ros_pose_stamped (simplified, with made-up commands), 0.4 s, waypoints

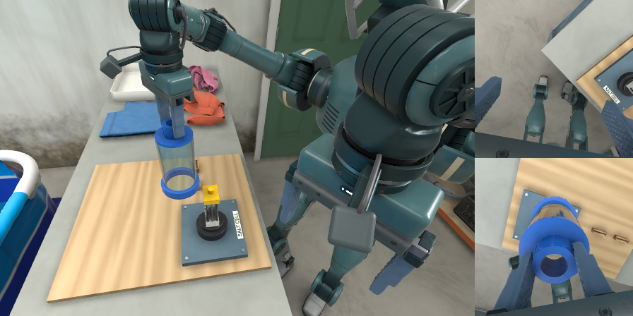R 509 -229 1194, 1 0 -100, -6 -100 0, 41. L 530 136 1220, 0 0 -100, 0 -100 0, 110. Base. Camera 728 167 1484, -55 -52 -65, -71 70 4
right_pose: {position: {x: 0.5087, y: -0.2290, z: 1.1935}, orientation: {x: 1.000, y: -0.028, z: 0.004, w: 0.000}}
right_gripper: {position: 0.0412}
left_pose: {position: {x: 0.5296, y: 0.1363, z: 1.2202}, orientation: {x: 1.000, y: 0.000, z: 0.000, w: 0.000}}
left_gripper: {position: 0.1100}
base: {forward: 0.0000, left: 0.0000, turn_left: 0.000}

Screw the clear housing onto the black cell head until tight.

right_pose: {position: {x: 0.4534, y: -0.1802, z: 1.2038}, orientation: {x: 0.995, y: 0.101, z: 0.003, w: 0.001}}
right_gripper: {position: 0.0314}
left_pose: {position: {x: 0.5293, y: 0.1366, z: 1.2202}, orientation: {x: 1.000, y: 0.001, z: 0.000, w: 0.000}}
